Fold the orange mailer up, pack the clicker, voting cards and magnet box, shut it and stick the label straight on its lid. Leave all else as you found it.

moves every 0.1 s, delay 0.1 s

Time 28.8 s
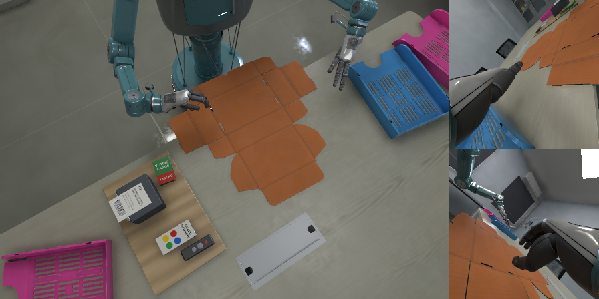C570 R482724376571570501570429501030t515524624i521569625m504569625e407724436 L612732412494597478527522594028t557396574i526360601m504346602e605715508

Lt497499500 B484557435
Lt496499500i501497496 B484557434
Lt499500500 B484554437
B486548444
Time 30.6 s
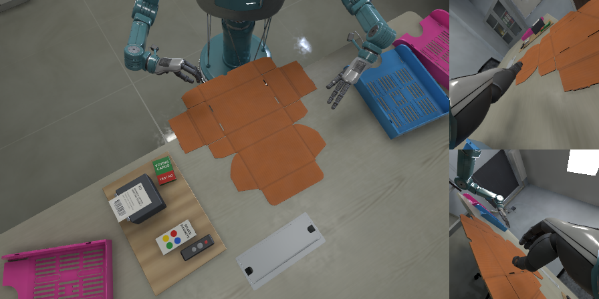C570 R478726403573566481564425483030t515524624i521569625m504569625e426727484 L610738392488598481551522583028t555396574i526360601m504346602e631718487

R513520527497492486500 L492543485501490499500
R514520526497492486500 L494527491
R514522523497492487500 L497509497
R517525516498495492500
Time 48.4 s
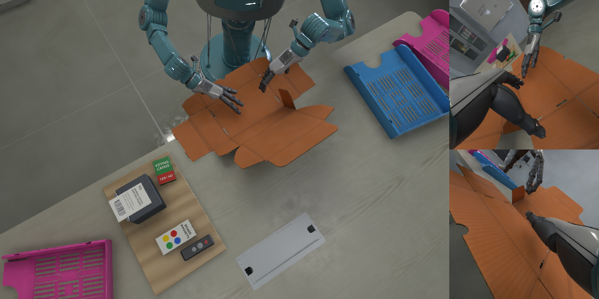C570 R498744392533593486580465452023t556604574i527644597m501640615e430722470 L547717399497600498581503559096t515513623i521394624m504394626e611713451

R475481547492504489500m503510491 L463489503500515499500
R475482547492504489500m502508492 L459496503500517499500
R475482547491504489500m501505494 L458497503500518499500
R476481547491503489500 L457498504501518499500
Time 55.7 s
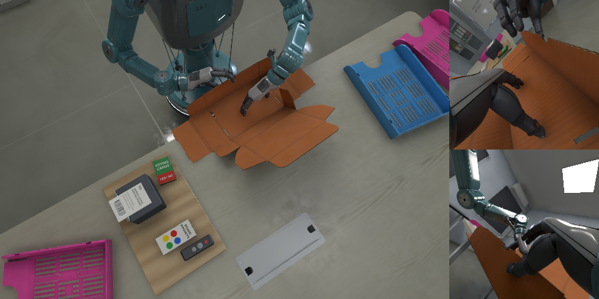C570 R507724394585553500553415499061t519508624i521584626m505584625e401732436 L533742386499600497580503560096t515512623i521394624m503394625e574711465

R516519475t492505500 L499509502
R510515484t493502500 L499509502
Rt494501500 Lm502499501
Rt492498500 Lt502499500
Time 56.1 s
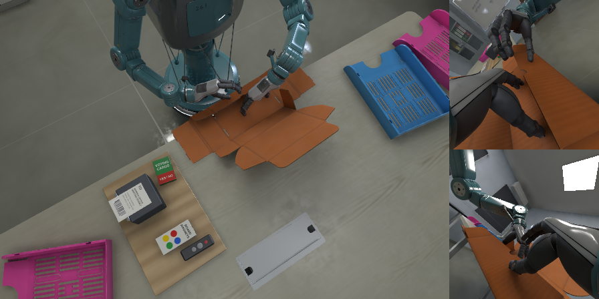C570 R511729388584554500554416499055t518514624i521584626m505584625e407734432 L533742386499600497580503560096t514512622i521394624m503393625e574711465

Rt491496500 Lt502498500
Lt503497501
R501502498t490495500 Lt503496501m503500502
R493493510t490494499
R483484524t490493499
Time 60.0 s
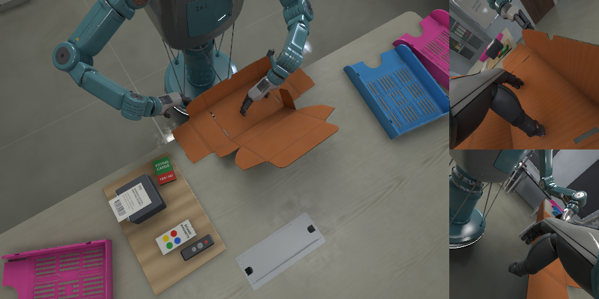C570 R462739372510599507583488554060t515509625i521584626m505584625e386699395 L533742385499600497580502560096t515510623i521394624m504393625e574711465

R543494475m499500500
R549495492m499501500
R549498510
R544503524m499501500
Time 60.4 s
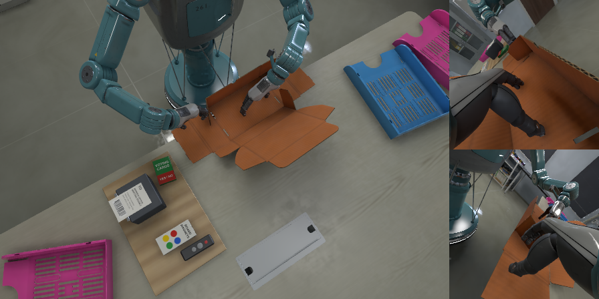C570 R480736365510599507583488554060t515509625i521584626m504584625e404706387 L533742385499600497580503560096t515510623i521394624m504393625e574711465

R532507537
R519508540
R508505525
R502502508i501501500m501500500
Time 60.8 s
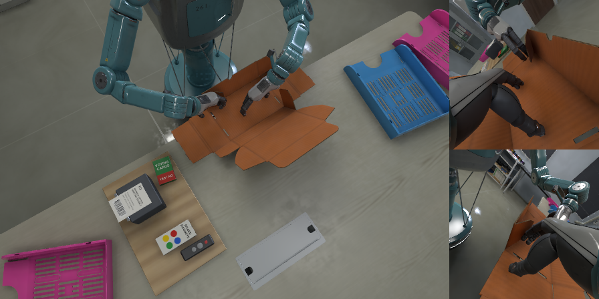C570 R492739380510599506583489554060t515509625i521584626m503584625e407711389 L533742385499600497580503560096t515510623i521394624m504393625e574711465

hold
Lt500497500
hold
hold
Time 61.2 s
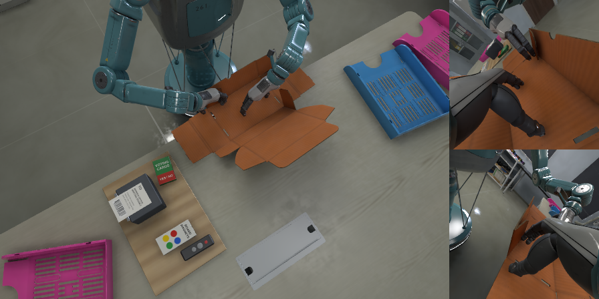C570 R492739380510599506583488554060t515509625i521584626m504584625e407711390 L533742386499600497580503560096t515510622i521394624m504393625e574711465

hold
R500499493 Lt500498501
R501495473 Lm503506501
R500493456i500500499
R496494450500504500500
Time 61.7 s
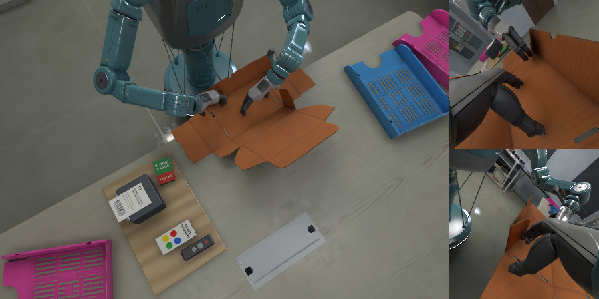C570 R492737373510599507583488554060t515509625i521585626m504584625e411709386 L533742385499600497580503560096t515510623i521394624m504394625e574711465

R491496450500508500500
R484499452500513500500i500500501
R479503453499516500500i500500501
R476504453499518500500
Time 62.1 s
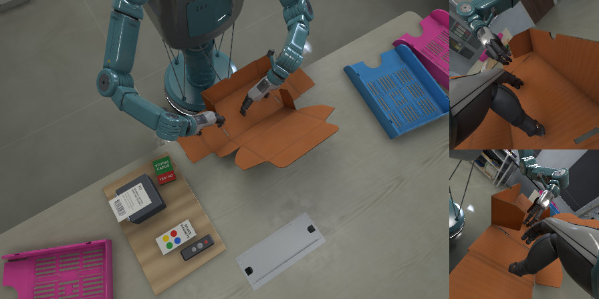C570 R487736352511599506590488542060t515509625i521585625m504584625e411705383 L533742385499600498580502560096t516510623i521394624m504394625e574711465

R478504453500518500500
R481504453500518500500 Lm502505502
R489504454499515500500
R507504457499509501500
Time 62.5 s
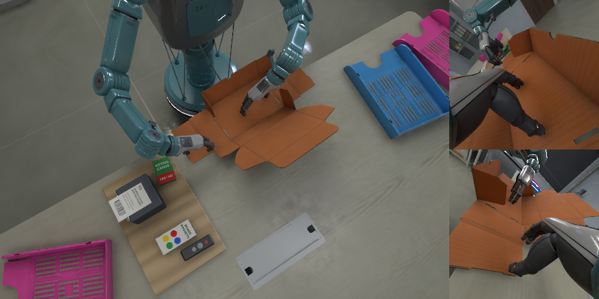C570 R479738332513599503598487517060t515509625i521585626m504584625e413702381 L533742385499600498580502560096t515510623i521394624m504394625e574711465

R525503463
R535502476 Lm503505502
R538501491499499501500
R536501509499498500500
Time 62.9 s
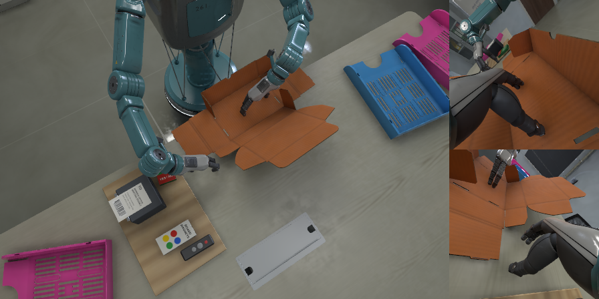C570 R489739319512599503599488512060t515509625i521585626m504584625e431696374 L533742385499600498580502560096t516510623i521394624m504394625e574711465

R524498521499496500500
R497495524499490500500
R478491522500484500500
R479489526501482500500
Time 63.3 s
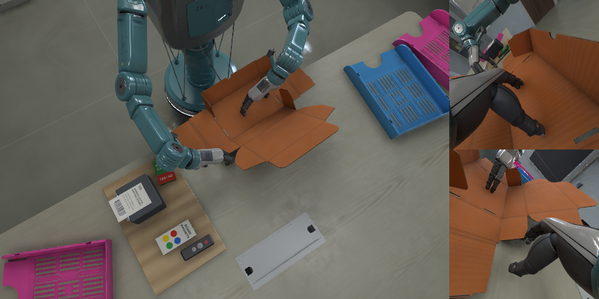C570 R494737327512599502597488523060t515509625i521585626m504584625e427699376 L533742385499600497580503560096t516510623i521394624m504394625e574711465

R491488532501482500500
R506489536500484500500
R519493538500487500500e500505503
R531499535501492500500e508507503
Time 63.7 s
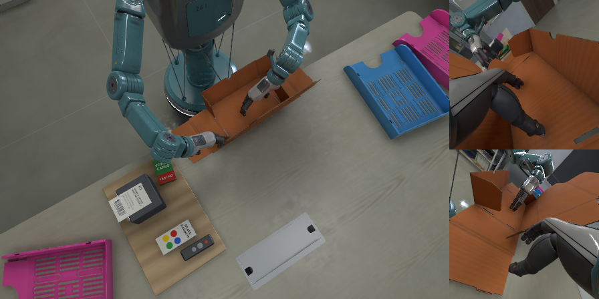C570 R492732341511599505588488546060t515509625i521584626m504584625e423701378 L533742385499600497580503560096t516510623i521394624m504394625e574711465

R539507529
R543519520m500501500
R537523511
R521515505m500502500
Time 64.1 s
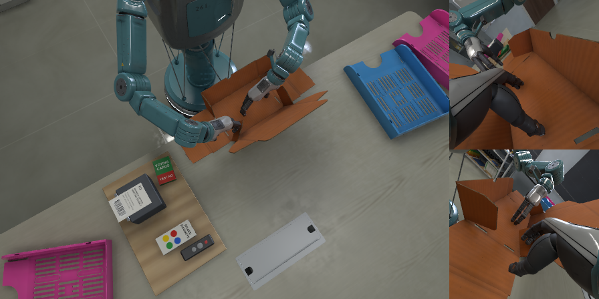C570 R508737353510599506586488550059t515509625i521584626m504583625e433706379 L533742385499600497580503560096t516510623i521394624m504394625e574711465

Lm502504501
Rm499502500
hold
hold
hold
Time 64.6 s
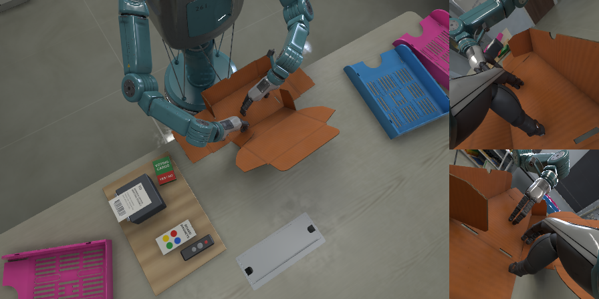C570 R511739353510599506586488550060t515509625i521584626m504585625e434706380 L533742385499600498580502560096t515510623i521394624m504394625e574711465

hold
R498500503500499500500
R492496514
R487493524500498500500
R484492528500497500500m501500501
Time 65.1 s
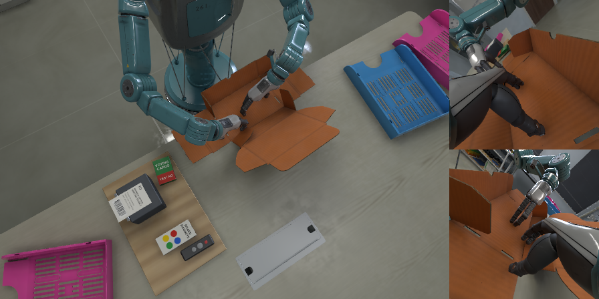C570 R509738357510599506585488551060t515509625i521584626m504585625e429708381 L533742385499600498580502560096t515510623i521394624m504394625e574711465

R486493525
R492496514m500499500 Lm502504502
R498499504
hold
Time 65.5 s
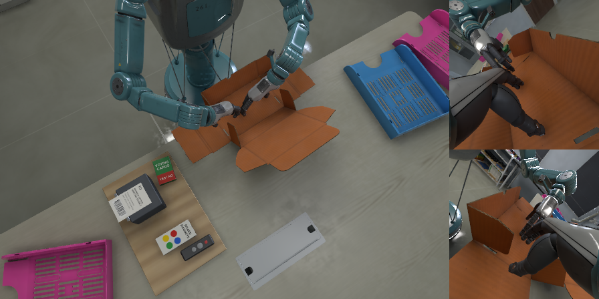C570 R504735366510599506584488552060t515509625i521584626m504585626e423709383 L533742385499600498580502560096t515510623i521394624m504394625e574711465

hold
hold
hold
R500501499
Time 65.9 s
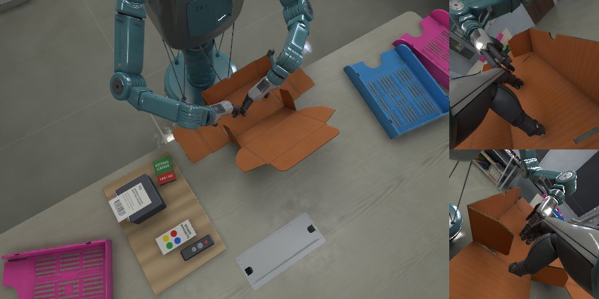C570 R504735366510599506584488553060t515509625i521584626m504584625e423709383 L533742385499600497580503560096t515510623i521394624m504394625e574711465

hold
hold
R501501499
hold
R500501499
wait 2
R494479500502501498500t500494500i500506500m500506500 L500489502t500487503i500505501m501506500
R489459501503502495500t500491500i500509500m500509500 L500468501503500498500t500483502i500510501m500511500
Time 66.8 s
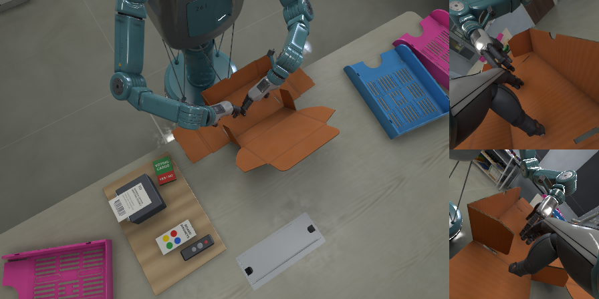C570 R504734366511599507584487552060t515509625i521585626m504584625e422709382 L533742386499600498580502560096t515509623i521394624m504394626e574711464

R489453503504503493500 L499450498t500485501i500512501m499510500
R494459504504504492500 L499449499501500500500t500491500i501512500m499511500
R504470503505505490500 L504454499t500492500i501512500m500511500
R514480503507506487500 L511461500502501502500t500492500i500511500m500511500
